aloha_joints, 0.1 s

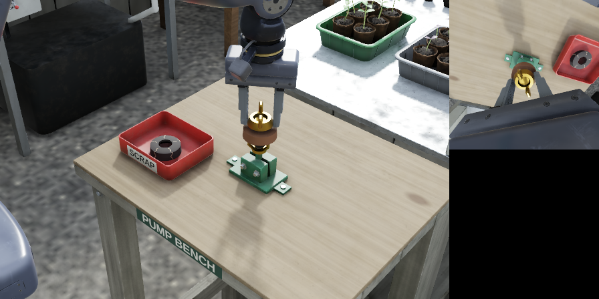R joints 19 41 68 1 70 121, 559 -165 127, 1 0 -100, -65 76 -1, 43. Torso joints 457. Camera -41 -776 711, 52 61 -61, 76 -65 0
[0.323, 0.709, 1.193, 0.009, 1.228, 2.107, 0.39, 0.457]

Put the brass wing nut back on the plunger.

[0.321, 0.707, 1.197, 0.002, 1.224, 2.565, 0.30, 0.457]
